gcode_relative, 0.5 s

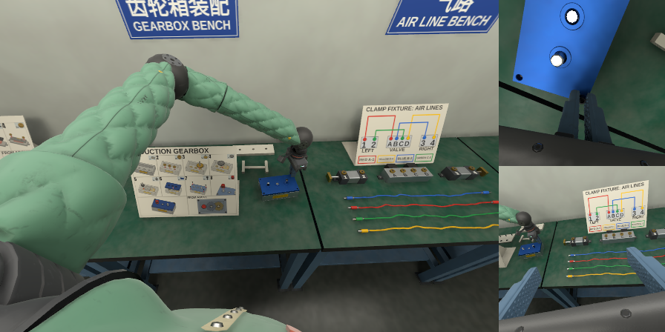R 420 -583 1372, 77 40 -50, 46 -89 1, 110. L 769 -7 889, 0 0 -100, 85 53 0, 8. Base. Head 16 47. Camera 137 17 1591, 65 19 -73, 28 -96 0

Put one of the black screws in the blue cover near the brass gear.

T1 G91 G1 X0.4 Y0.1 Z-0.1
T2 G91 G1 X0.2 Y-0.2 Z-0.3 A0.1 B0.1 C-0.3 S23.4
